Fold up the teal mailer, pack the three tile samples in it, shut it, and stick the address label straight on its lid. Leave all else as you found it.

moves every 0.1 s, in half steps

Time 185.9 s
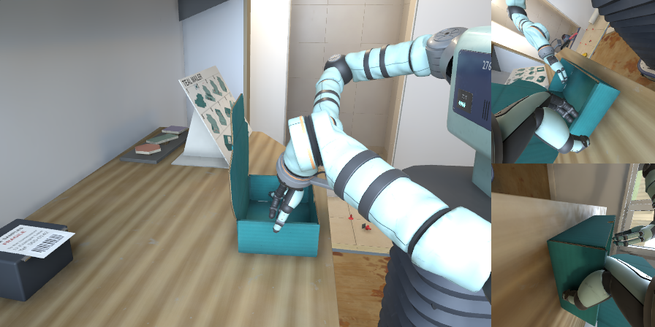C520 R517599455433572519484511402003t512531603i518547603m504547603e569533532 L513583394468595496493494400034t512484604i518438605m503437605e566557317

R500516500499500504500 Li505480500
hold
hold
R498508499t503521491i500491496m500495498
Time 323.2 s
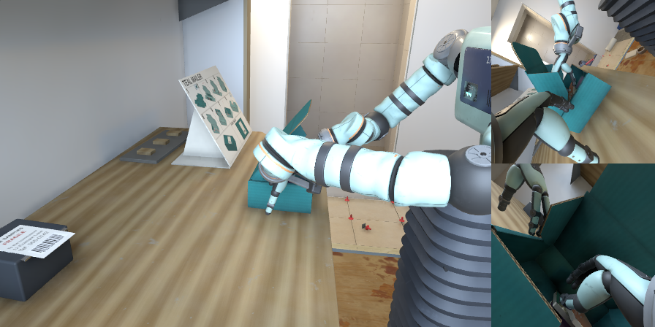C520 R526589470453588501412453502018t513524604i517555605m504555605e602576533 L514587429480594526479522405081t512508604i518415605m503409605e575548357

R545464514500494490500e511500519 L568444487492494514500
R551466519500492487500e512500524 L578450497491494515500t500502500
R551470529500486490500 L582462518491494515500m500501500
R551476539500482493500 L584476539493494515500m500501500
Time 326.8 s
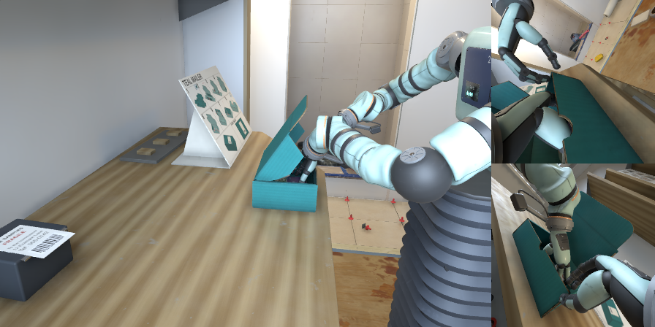C520 R550586496460590484416457466018t513524604i517555605m504555606e626560574 L534600480461592505495504400081t512511603i518411604m503410605e570558385

L497508500
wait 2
L500498500t500497501i500505501m500503500
Lt500495501i500507501m500505500
Li500506500m500505500
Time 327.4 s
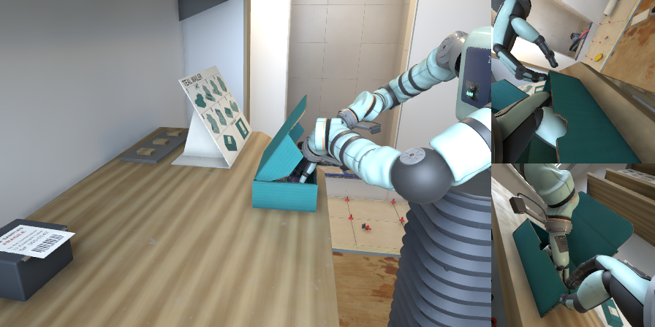C520 R550586496460590484416457466018t513524604i517555605m504555606e626560574 L533601480461592505495504400081t512510603i518414605m503412605e570558386

Lt500495501i500505500m500505500
Lt501493500i500506500m500505500
Rm499498500 Li500507500m500505500
Lt501499500i500507500m500505500
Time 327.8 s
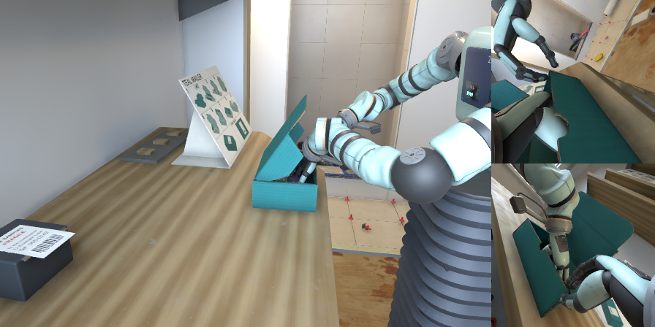C520 R550586496460590484416457466018t513524604i517555605m503555606e626560574 L533601480461592505495504400072t512505604i517420605m503419605e570558386

Li500501501m500505500
Lt501495501i500504501m500501500
Rm500498500 Lt501487502i500506501
Lt501483501i500509500m500502500
Lt501482501i500511500m500504500
Rm501498500
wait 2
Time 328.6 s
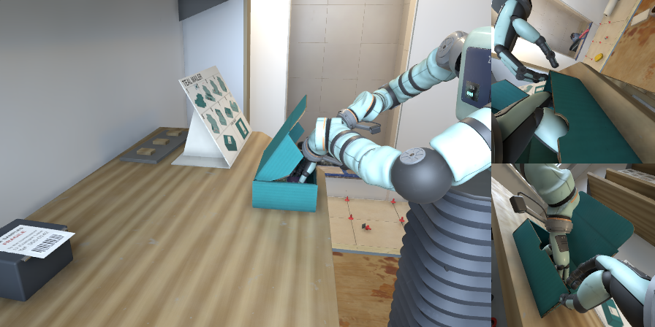C520 R550586496460590484416457466018t513524604i517555605m504555605e626560574 L533601480461592505495504400070t512504604i517421605m503421605e570558386

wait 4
L500500497
L499500492
Rm499498500 L498500486
L497500480
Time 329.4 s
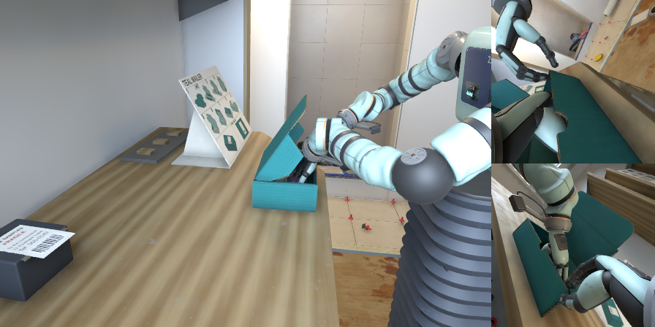C520 R550586496460590484416457466018t513524604i517555605m504555605e626560574 L533601479461592505495504400069t511503604i518420605m503421605e570558384

L495500476500498500500
L496498479
Rm500498501 L497500480
L496500482
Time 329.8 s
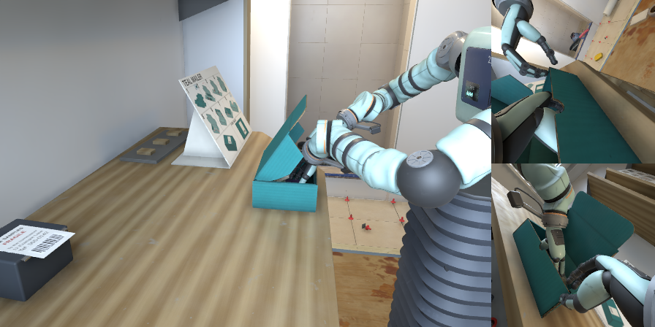C520 R550586496460590484416457466018t513524604i517555605m503555605e626560574 L532601475460592505496504400069t511502604i518420605m503421605e571557380

Rm500497501 L497498488t503485501i499512501
L499500492
L499500494
hold
